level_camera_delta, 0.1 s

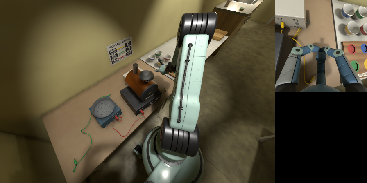R 198 625 681, -28 74 61, 95 11 30, 8, tips 0 -13 140, 0 2 142, 18 -10 95. Base. Camera 772, 0 82 58, 100 0 0

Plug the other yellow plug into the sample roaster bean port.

R500500500500500500503t500493500i500498500m500500500 B500500500
